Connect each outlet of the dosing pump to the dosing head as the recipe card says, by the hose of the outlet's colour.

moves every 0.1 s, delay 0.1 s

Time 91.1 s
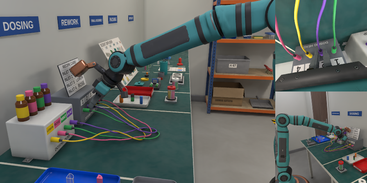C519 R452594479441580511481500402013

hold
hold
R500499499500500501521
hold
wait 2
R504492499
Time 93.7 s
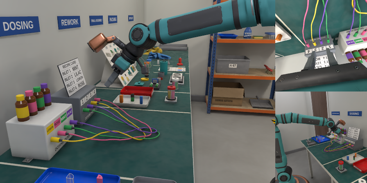C519 R471569475441580511481500402034

hold
hold
hold
hold
hold
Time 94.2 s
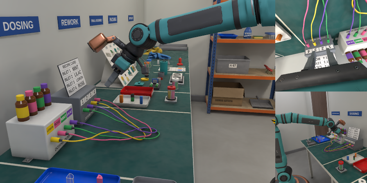C519 R471569475441580511481500402034

hold
hold
hold
hold
hold
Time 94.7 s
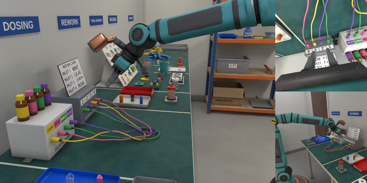C519 R471569475441580511481500402034

done
